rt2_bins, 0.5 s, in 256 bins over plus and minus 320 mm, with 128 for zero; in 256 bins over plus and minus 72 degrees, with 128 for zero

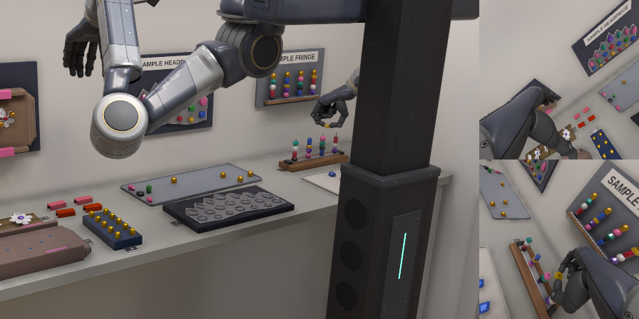R 457 -362 926, 4 4 -100, 82 57 6, 5, tips 18 32 106, 18 60 108, 6 45 65, -10 41 57, -22 41 52. L 355 401 1149, 0 0 -100, -100 0 0, 96, tips 15 12 123, 21 -106 124, 4 -106 125, -13 -107 122, -28 -104 102. Base. Camera -941 947 1434, 77 -55 -31, -57 -82 6

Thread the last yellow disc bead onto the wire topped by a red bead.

0 129 113 126 128 128 124 253 128 128 128 128 128 128 128 128 128 128 128 128 128 128 128 128 128 128 128 128 128 0 128 128 128 128 128 128 128 128 128 128 128 128 128 128 128 128 128 128
